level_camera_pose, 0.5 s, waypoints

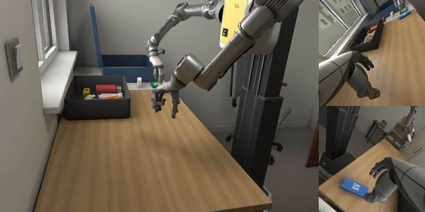R 16 452 1659, 1 100 -2, 35 -2 -94, 57, tips 13 14 134, 26 88 135, 7 87 135, -11 44 71. L 46 399 972, 0 100 0, 74 0 -67, 69, tips 12 -8 134, 26 -93 135, 7 -94 136, -11 -44 71. Base. Camera 551, 2 36 93, 100 -5 0
R504613665501600498535498406057t500500500i500500500m500500500r500500500 L511600493500600500574500433069t500500500i500500500m500500500r500500500 B500500500

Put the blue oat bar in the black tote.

R509619667501600498544498410057 Lt501500500
